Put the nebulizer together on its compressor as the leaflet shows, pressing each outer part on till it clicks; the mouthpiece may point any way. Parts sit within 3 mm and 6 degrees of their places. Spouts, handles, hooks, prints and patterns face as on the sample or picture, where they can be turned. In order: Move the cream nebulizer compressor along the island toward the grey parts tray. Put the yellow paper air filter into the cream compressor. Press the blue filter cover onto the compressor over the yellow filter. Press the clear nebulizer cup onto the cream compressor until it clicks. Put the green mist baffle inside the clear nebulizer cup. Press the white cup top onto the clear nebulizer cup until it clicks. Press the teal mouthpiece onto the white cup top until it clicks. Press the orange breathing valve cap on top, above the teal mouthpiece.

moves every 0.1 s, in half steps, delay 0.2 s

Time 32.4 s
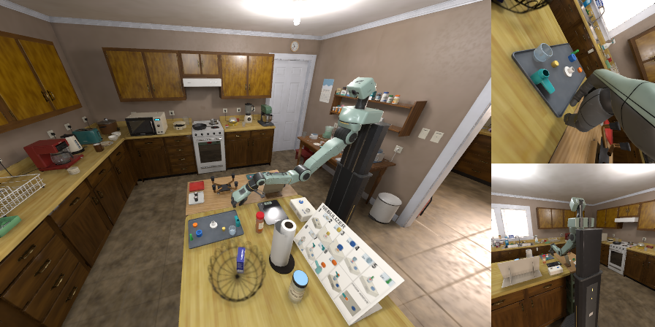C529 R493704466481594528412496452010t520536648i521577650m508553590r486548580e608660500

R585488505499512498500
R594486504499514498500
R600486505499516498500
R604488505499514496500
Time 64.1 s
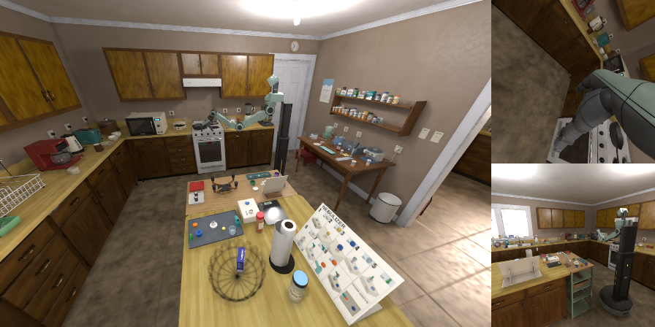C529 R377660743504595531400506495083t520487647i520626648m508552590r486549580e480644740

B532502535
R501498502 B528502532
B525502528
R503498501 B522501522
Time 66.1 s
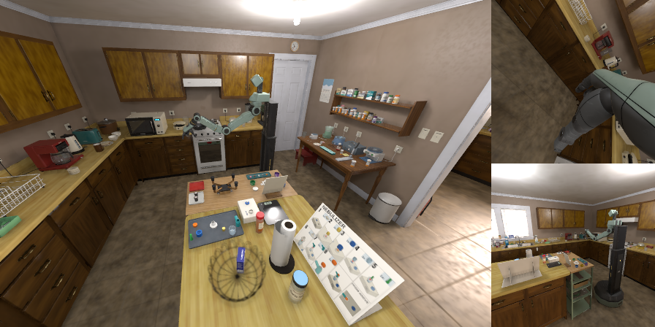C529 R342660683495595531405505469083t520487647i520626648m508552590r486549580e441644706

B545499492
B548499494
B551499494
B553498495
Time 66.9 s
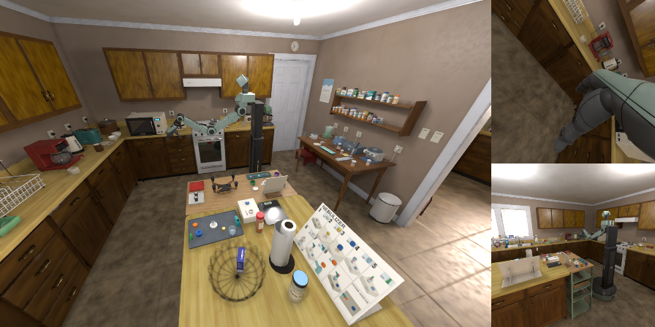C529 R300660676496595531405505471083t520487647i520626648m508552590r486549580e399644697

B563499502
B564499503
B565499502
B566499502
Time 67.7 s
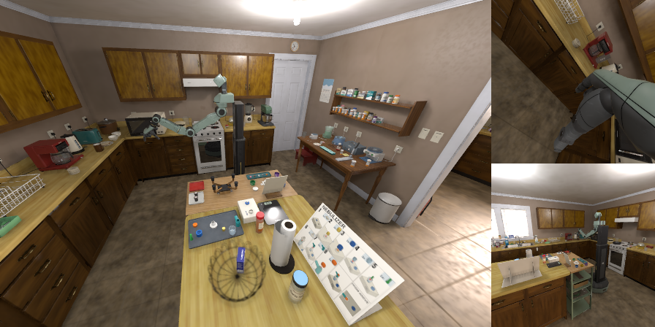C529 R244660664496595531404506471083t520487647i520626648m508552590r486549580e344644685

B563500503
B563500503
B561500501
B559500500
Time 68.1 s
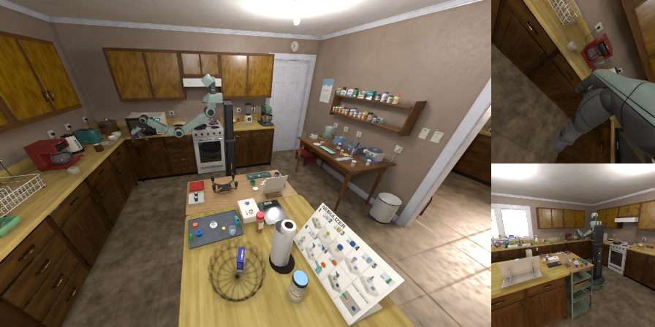C529 R212660656496595531405506470083t520487647i520626648m508552590r486549580e309644676

B557500500
B555500500
B553500500
B550500500
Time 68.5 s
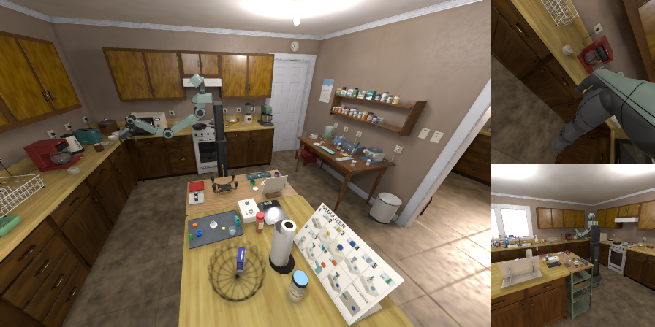C529 R189660651496595531405506471083t520487647i520626648m508552590r486549580e290644672

B547500500
B543500501
B540500501
B537500500
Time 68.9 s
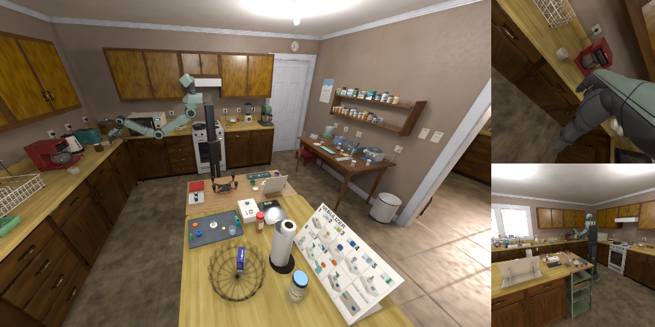C529 R167660645496595531405506471083t520487647i520626648m508552590r486549580e267644667

B533500500
B529500500
B525500500
B521500500
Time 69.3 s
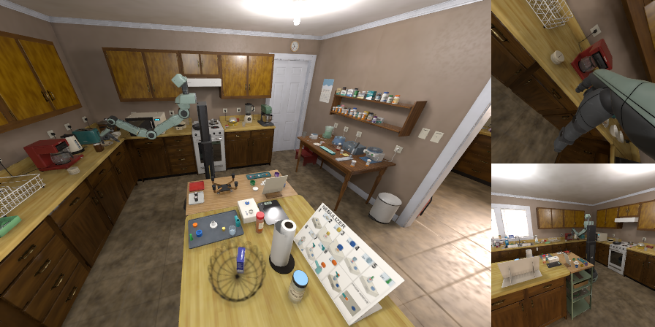C529 R149660641496595531405506470083t520487647i520626648m508552590r486549580e248644662

B517500500
B513500499
B509500499
hold
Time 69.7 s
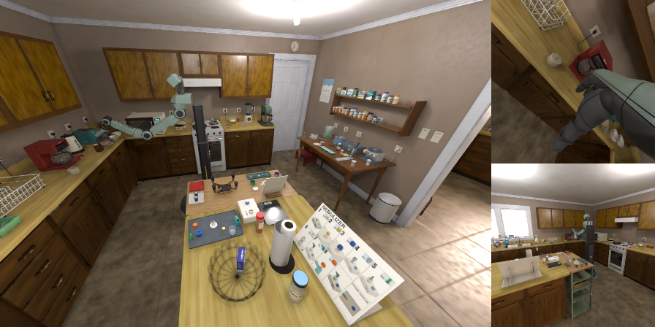C529 R142660639496595531405506470083t520487647i520626648m508552590r486549580e242644660

hold
hold
hold
hold
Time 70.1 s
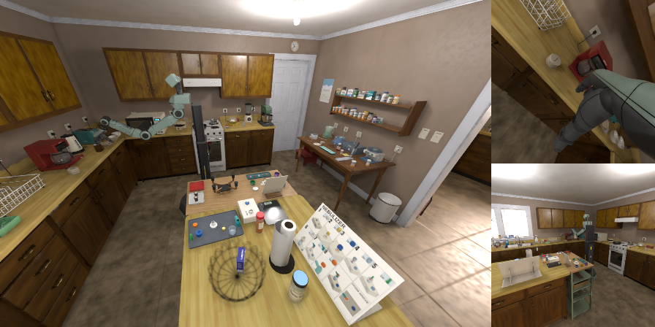C529 R139660638496595531405506470083t520487647i520626648m508552590r486549580e240644660

hold
hold
hold
hold
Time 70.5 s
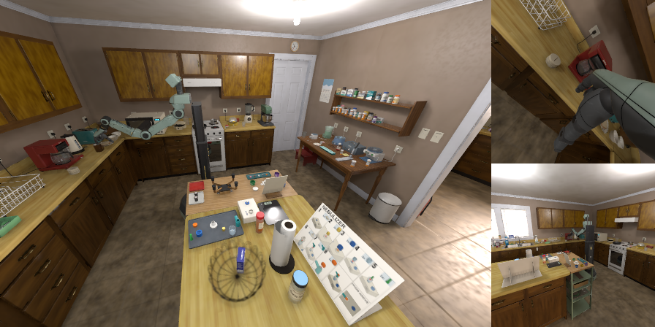C529 R139660639496595531405506470083t520487647i520626648m508552590r486549580e240644660

hold
hold
hold
hold
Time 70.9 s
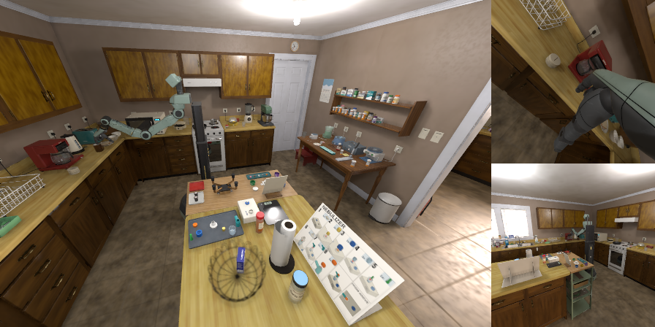C529 R140660639496595531405506470083t520487647i520626648m508552590r486549580e240644660

hold
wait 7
B503500503
B507500508
B512500514
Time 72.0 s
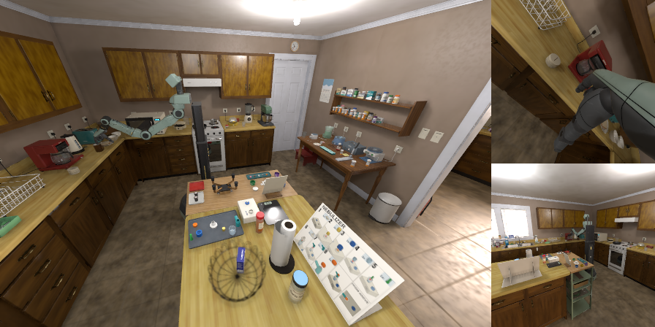C529 R140660639496595531405506470083t520487647i520626648m508552590r486549580e240644660

B516500518
B520500522
R499502498 B524501527
R501500497 B528501532
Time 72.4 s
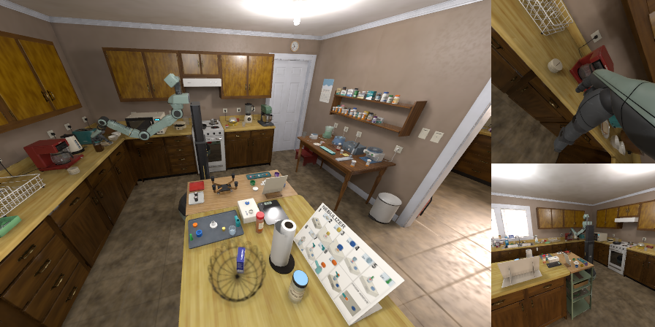C529 R137660631495595530406505467083t520487647i520626648m508552590r486549580e236644655

B531501534
B535501537
B538502542
B542502546
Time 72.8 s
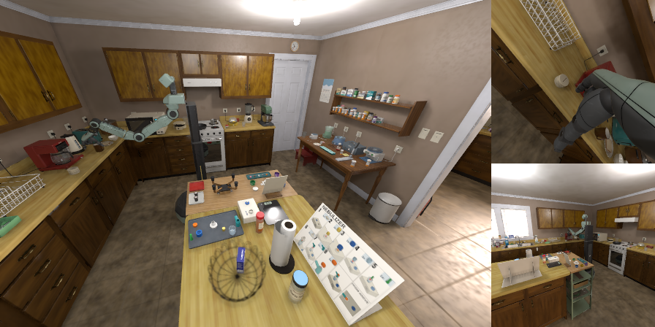C529 R133660608492595530409505458083t520487647i520626648m508552590r486549580e229644642

B545502548
R499502496 B548502551
B551503555
B553503557
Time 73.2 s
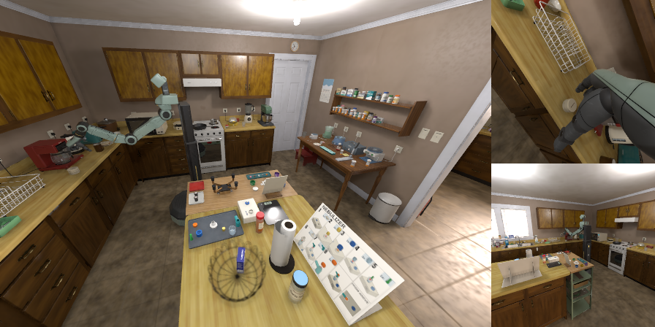C529 R129660574488595528416505446083t520487647i520626648m508552590r486549580e220644621

R501500497 B555503558
B557503561
B559504564
B560504565
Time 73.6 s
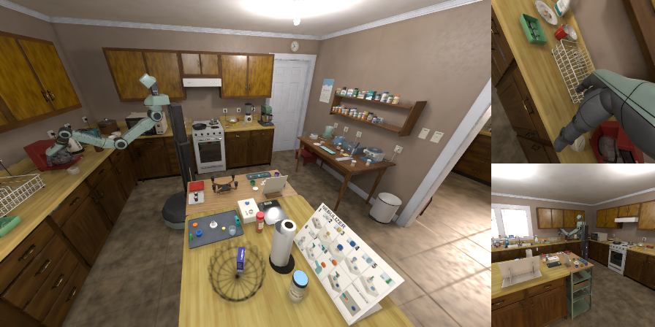C529 R133660524483595525429506430083t520487647i520626648m508552590r486549580e211644585

B562504565
B562504566
B563505568
B564505568
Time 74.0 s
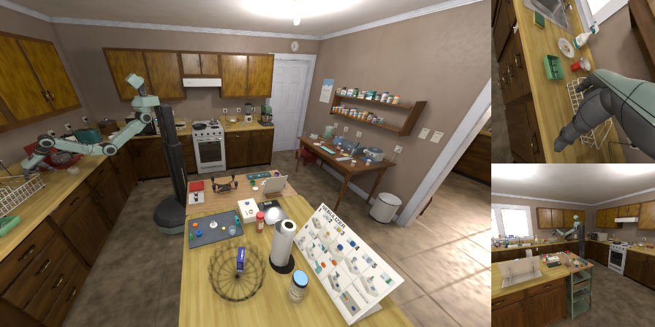C529 R146660476478595521445506417083t520487647i520626648m508552590r486549580e211644551

B564504566
B564504567
B563505569
B562505568
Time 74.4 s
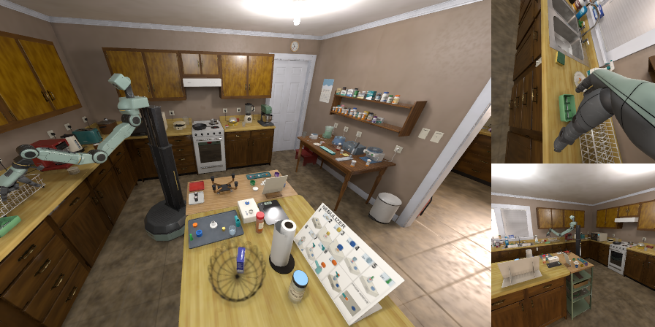C529 R168660435474595517461506408083t520487647i520626648m508552590r486549580e216644525

B562504564
B561504562
B558504563
B556504561
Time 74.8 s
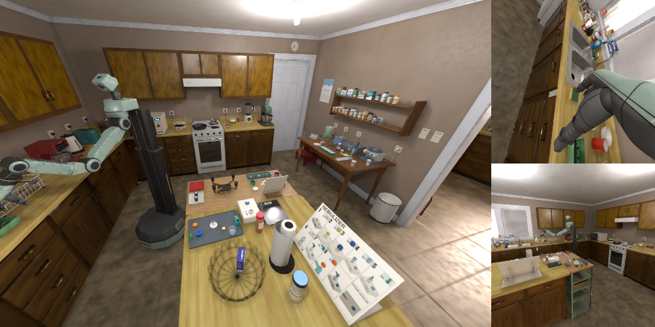C529 R201660394471595511482506402083t520487647i520626648m508552590r486549580e228644493

B555504558
B553504555
B551503553
B547503548
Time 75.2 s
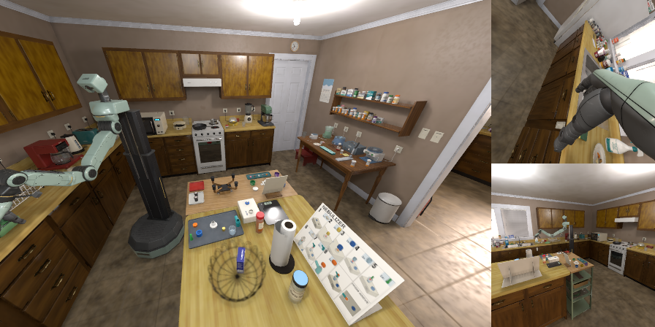C529 R238660364469595505501506400083t520487647i520626648m508552590r486549580e245644466

B544503546
B541503542
B538502537
R499498503 B535502532
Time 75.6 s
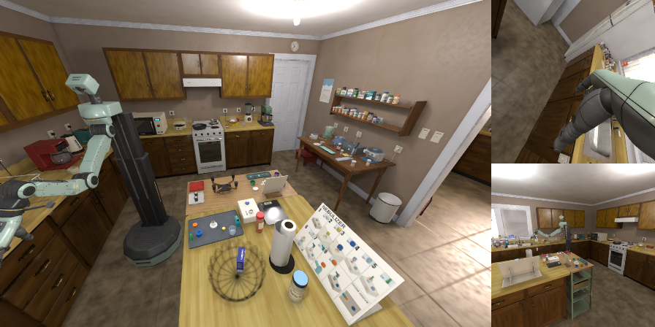C529 R274660344469595500518506402083t520487647i520626648m508552590r486549580e264644447

B531502529
B527501525
R499498503 B524501519
B520501516
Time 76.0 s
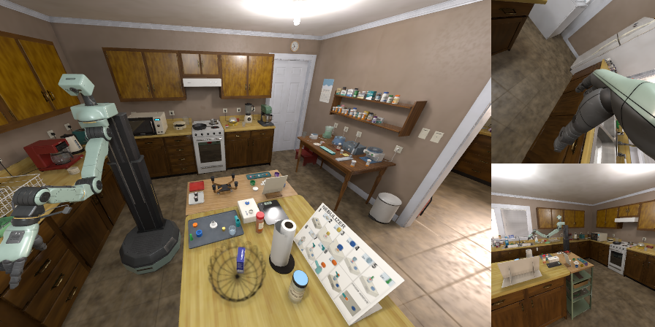C529 R302660334469595496530506405083t520487647i520626648m508552590r486549580e280644435

R497498499 B515501513
B511501509
R497498503 B507500506
hold
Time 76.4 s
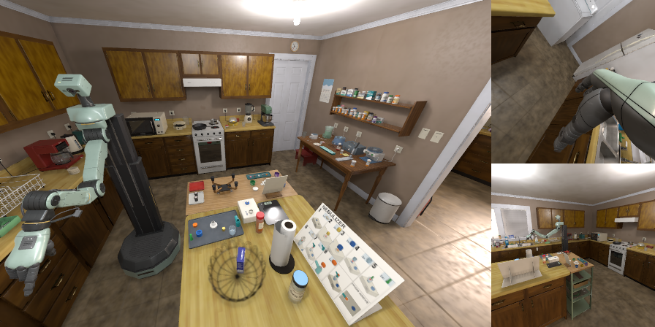C529 R317660329469595494536506407083t520487647i520626648m508552590r486549580e288644428

B502500505
B504500511
B507501518
B510501524
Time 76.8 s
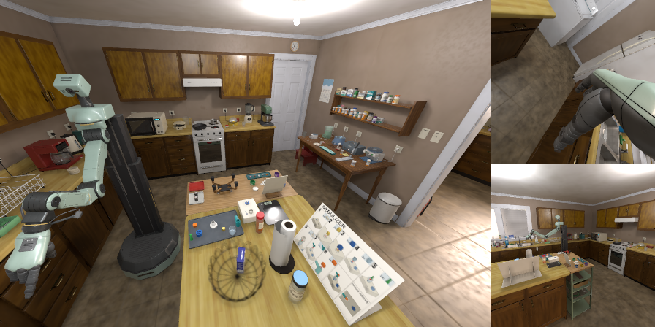C529 R319660328470595494537506407083t520487647i520626648m508552590r486549580e290644426

R506502498 B513501529
B516501533
B519501539
B521501544
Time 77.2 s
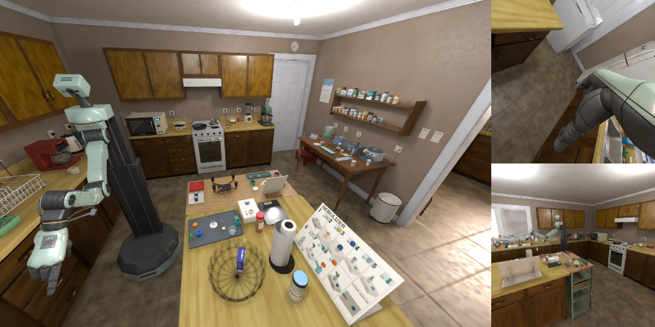C529 R339660331471595491546506411083t520487647i520626648m508552590r486549580e303644426

B523501548
R504500501 B525501552
B526501556
R501500502 B527502559
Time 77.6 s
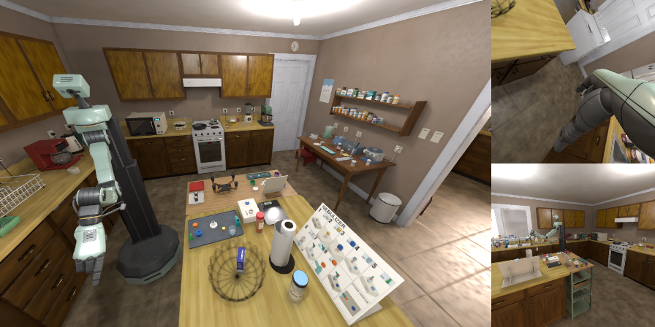C529 R368660337472595487557506418083t520487647i520626648m508552590r486549580e317644426

B528502560
R501500502 B529502561
B529502561
B528502561
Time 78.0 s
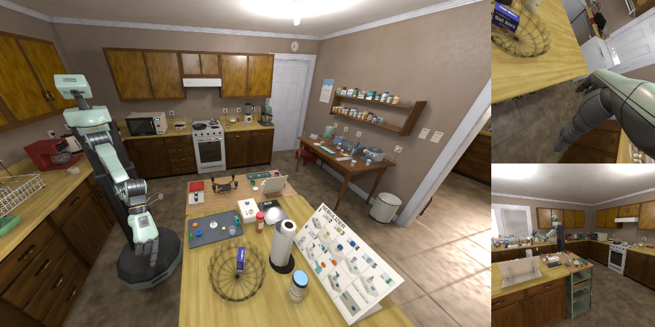C529 R407660354475595482572506431083t520487647i520626648m508552590r486549580e340644431

B528501559
B527501558
B526501556
B524501553
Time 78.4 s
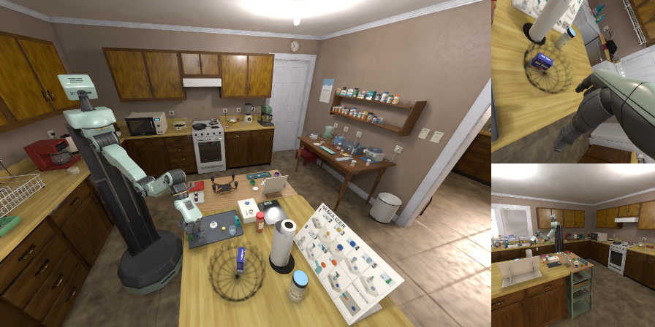C529 R444660377479595477584506446083t520487647i520626648m508552590r486549580e363644439

B522501549
B520501545
B517501539
R497498499 B515501534
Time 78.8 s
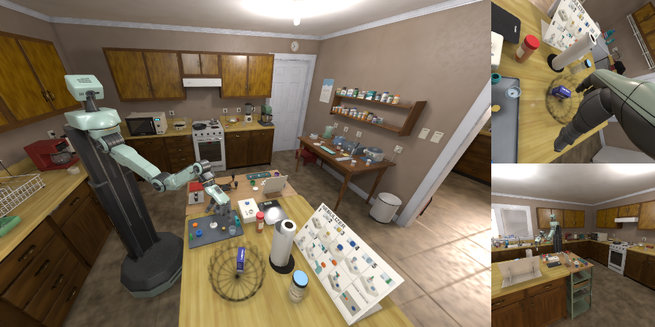C529 R474660406484595474593506463083t520487647i520626648m508552590r486549580e384644453

B512501528
B509500522
R497500499 B506500515
R497498497 B503500509
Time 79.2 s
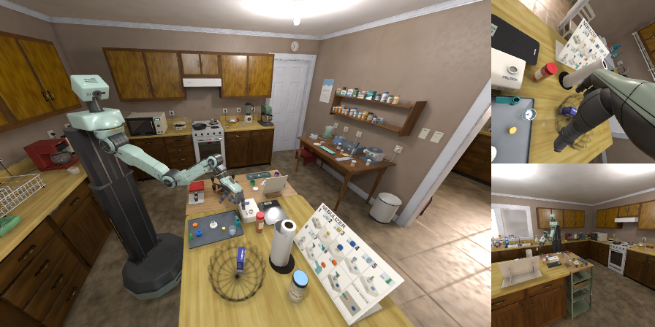C529 R486660422486595472596506472083t520487647i520626648m508552590r486549580e391644459

hold
hold
hold
hold
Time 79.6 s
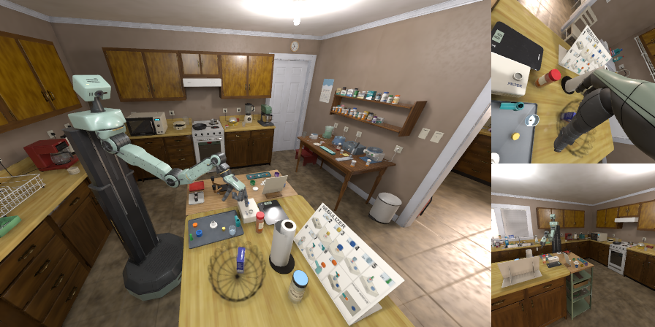C529 R489660426487595472596506474083t520487647i520626648m508552590r486549580e393644461

hold
hold
hold
hold
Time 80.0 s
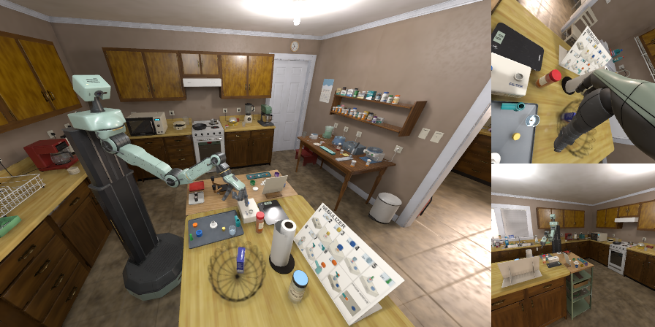C529 R489660426487595472597506475083t520487647i520626648m508552590r486549580e393644461

hold
hold
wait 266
R494510502500496500500t500504501i500491502
R488524502499492498500t500507501i500488502
